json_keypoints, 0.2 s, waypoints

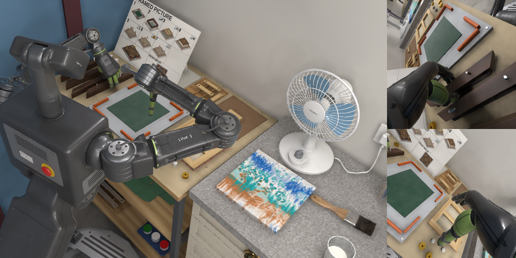R 414 -102 201, 0 0 -100, 100 0 0, 96, tips 15 -12 123, 21 106 124, 4 106 125, -13 107 122, -28 104 102. L 568 275 22, 19 7 -98, 23 97 11, 25, tips 15 -27 124, 23 -66 126, 6 -67 125, -10 -40 66, -21 -39 59. Base. Camera -531 -720 1191, 64 32 -70, 52 -85 8
{"right": {"points": [414.2, -101.7, 320.6, 356.0, -101.6, 200.6, 472.0, -101.7, 200.5], "thumb": [14.9, -12.0, 123.1], "index": [21.1, 105.6, 124.2], "middle": [3.9, 106.3, 125.3], "ring": [-12.6, 106.7, 121.6], "little": [-28.2, 104.3, 102.2]}, "left": {"points": [545.3, 266.8, 139.1, 573.6, 297.0, 24.2, 563.3, 253.5, 19.1], "thumb": [14.6, -26.7, 124.5], "index": [23.5, -66.3, 126.0], "middle": [5.8, -67.1, 125.2], "ring": [-9.7, -39.9, 66.2], "little": [-21.4, -39.4, 59.5]}, "base": [0.0, 0.0, 0.000]}

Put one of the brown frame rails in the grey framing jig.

{"right": {"points": [414.1, -101.8, 320.6, 356.0, -101.6, 200.6, 472.0, -101.8, 200.5]}, "left": {"points": [545.3, 266.8, 139.4, 571.8, 289.1, 23.6, 565.2, 261.3, 20.3], "thumb": [15.1, -31.6, 123.7], "index": [23.2, -61.2, 124.8], "middle": [6.3, -64.9, 124.9], "little": [-21.0, -39.1, 58.8]}}
